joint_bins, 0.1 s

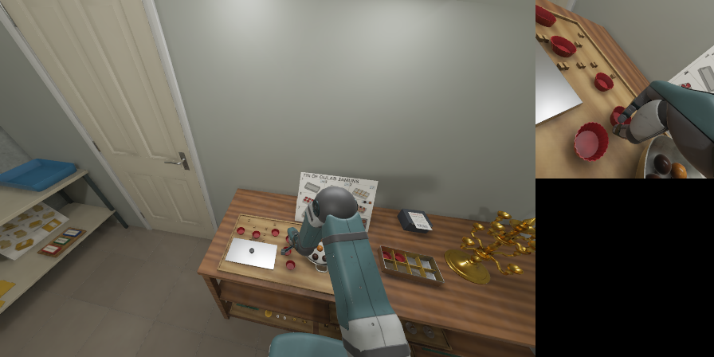R joints -18 56 114 -35 0, 569 185 34, 13 4 -99, 94 31 14, 0, tips 15 36 124, 16 58 126, 6 43 74. Torso joints 747. Base. Camera 24 191 890, 76 16 -63, 21 -98 0

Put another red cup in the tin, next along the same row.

128 128 128 128 128 0 128 128 128 128 128 128 128 128 128 128 128 128 128
